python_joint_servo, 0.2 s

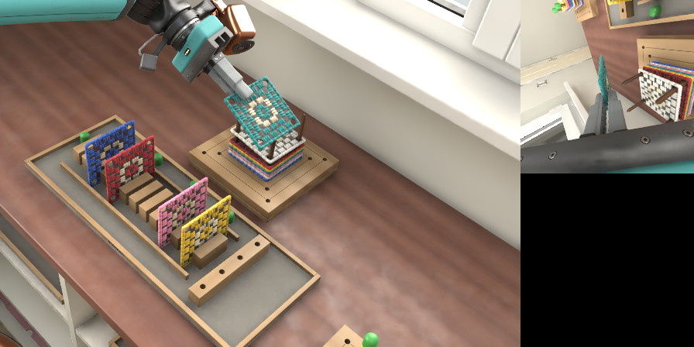R joints 6 0 108 -64 75 18, 644 -260 996, 1 -88 -48, 8 48 -88, 5. Camera -34 -667 1593, 64 33 -70, 55 -83 11
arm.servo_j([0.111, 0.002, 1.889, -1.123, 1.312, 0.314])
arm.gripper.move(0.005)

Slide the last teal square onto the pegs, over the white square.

arm.servo_j([0.065, 0.075, 1.918, -1.322, 1.388, 0.437])
arm.gripper.move(0.000)
